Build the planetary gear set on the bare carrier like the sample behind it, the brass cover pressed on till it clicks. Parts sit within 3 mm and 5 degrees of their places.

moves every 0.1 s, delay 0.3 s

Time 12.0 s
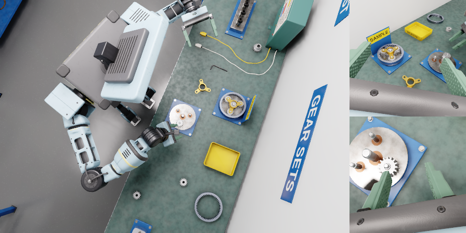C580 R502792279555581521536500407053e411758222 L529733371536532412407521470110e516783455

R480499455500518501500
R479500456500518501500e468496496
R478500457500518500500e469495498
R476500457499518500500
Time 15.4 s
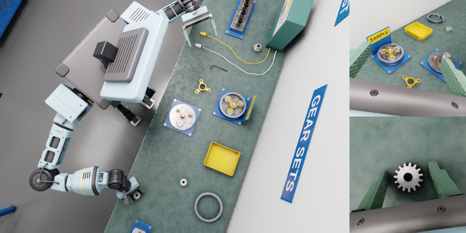C580 R449809195534581452419500441064e354759223 L529733371536532412407521470110e516783455

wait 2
R500500500500500500460
R500500500500500500460
R500500500500500500460
R500500500500500500460
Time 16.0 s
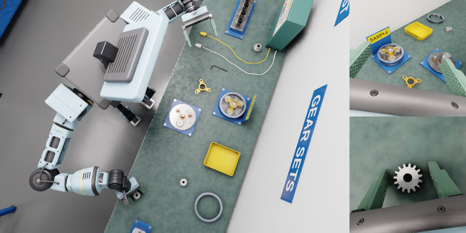C580 R449809195534581452419500441064e354759223 L529733371536532412407521470110e516783455

R500500500500500500490
R500500500500500500490
R500492500500500500490
R501479501500499500500
R508468507500497500500
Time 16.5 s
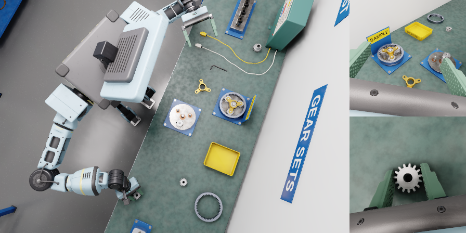C580 R449809195534581452419500441041e354759223 L529733371536532412407521470110e516783455

R518463517500495500500e514490494
R528466526500493500500
R534473533500492500500
R536482538500492500500
